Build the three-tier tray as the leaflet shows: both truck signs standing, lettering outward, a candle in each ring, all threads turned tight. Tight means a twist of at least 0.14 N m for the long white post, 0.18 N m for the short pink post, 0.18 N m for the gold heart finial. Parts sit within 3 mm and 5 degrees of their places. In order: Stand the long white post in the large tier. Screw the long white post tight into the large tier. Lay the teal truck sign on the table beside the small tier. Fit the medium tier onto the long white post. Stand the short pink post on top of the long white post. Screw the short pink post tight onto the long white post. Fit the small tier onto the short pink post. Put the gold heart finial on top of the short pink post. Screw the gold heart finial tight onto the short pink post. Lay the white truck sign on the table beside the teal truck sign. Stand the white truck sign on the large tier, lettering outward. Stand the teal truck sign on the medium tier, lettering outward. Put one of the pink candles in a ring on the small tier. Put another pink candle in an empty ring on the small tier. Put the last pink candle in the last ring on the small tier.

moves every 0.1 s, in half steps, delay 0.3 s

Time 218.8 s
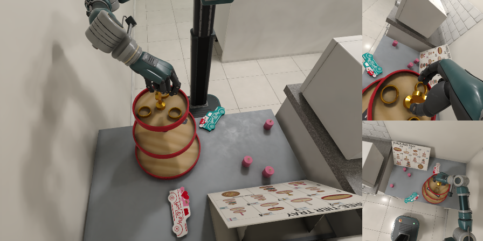C555 R483607354507600499598493480044t515511624i523570625m506571625r490540566l479539560e432569433

Rt500514500
Rt500513500
Rt501514497i499492498m500492498r500500499l500501498
Rt502526492i498485496m500486495r500500497l500500497
R501498503t499501501i500498501m500498501r500500501l499500500
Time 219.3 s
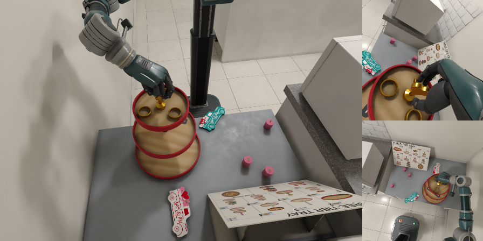C555 R481607353507600499597493478030t515522624i523568625m506568625r490540566l479539560e432570433

Rt499491503i501501502m500499503l500500501
Rt499496502i501504502m500502502r500500502
Rt502519494i499491497m499490496r500500498l501501499
Rt500502500i500499500m500498500r499500500l500500501
Ri501497501m500497501l500500501
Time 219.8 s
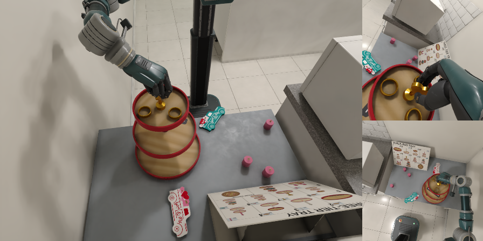C555 R481607352507600499597493478019t515527624i523562625m506561625r490540566l479539559e432570433

Rt500502500i501502501m501500500r500500501
Rt502520494i499492497m500492496r500501498l500500498
Rt504535485i497485493m499485492r500500497l501500497
Rt505536482i497484493m498483491r500500497
R506498502500508500500i497484493m498482490r500500497l501501497
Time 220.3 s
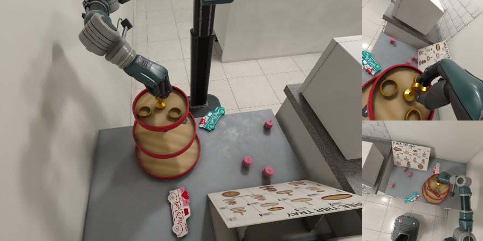C555 R481607352507600499597493478007t515534623i523556624m507557624r490540566l479539559e432570433

R506498502500528500500m497482490r500500497
R505500504499552502500t504535482r500500497l500500498
R503500503497574501500r500500497l500500498e460486549
R503502503498586499500
R504502501499588497500t505535481r500501497l500501498
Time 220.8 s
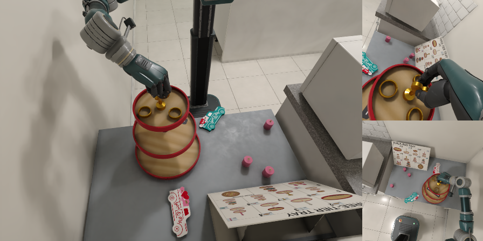C555 R481608352506600498591493460004t516537623i522555624m506555624r490540561l479540555e429569437

R504502501501586498500
R504504501500584500500
R504504501500584500500r500501499l500501498
R504504501500588500500
R506506502500590500500
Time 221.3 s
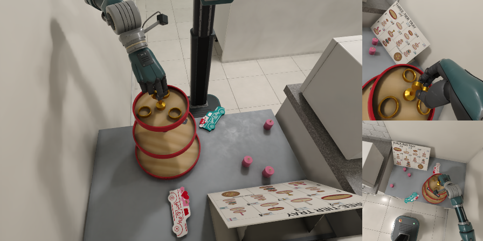C555 R481608352503600494539493408004t515537623i522555624m505556624r490541557l478541552e423566445

R506504502500582500500r499501499e529494459
R504504501500570500500
R504504501502562501500i498487494m499479489
R504504501502560501500
R504504501502562501500t513534482i499489495m498477488r500501500e544496454
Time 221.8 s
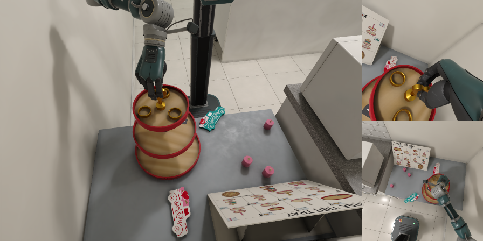C555 R482608352499600492470492405004t510537623i522552623m506559625r490542556l478542551e429564437

R506504502502558501500
R505504504502540501500t516534482i499491496m496475486
Rt518534482i498494497
hold
Rt520535481m496474485
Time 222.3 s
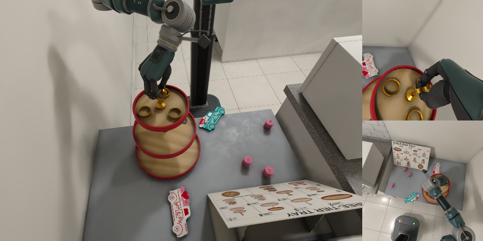C555 R482608352495600493430492429001t505538622i522548622m509560626r490543556l478542551e438564427

Rt517529486i499495497m496478488
Rt507512497i500498499m498491497
Rt500499500i501500500m501500500
Ri500501500m500501500
Rt501498500i500502500m500501500
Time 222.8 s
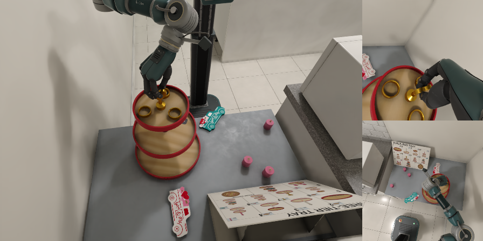C555 R482608352495600493429492430003t506538622i521550622m509560626r490543556l478542551e439564427

Rt501498500i500502500m499502499
R501500503502502501500t502494500i500506500m499504499r500499501l500500501
Rt507488501i501513502m499508499r500498503l500498504
Rt508491501i501513502m499508499r500497505l500499503
Rt507495502i501510502m498503500r500499506l501498505
